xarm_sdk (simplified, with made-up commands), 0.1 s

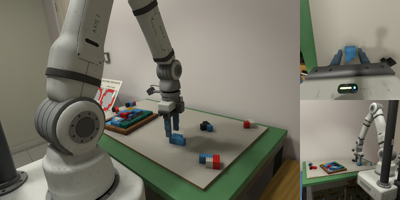R 417 38 53, 0 0 -100, 97 26 0, 50. Base. Camera -61 -403 363, 63 73 -27, 74 -67 -8
arm.set_servo_cartesian([416.9, 38.0, 52.8, -179.9, 0.0, 105.1])
arm.set_gripper_position(387)
base.move(0.0, 0.0, 0.0)

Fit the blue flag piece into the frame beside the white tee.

arm.set_servo_cartesian([417.0, 38.0, 39.6, -179.9, 0.0, 105.1])
base.move(0.1, 0.0, 0.0)
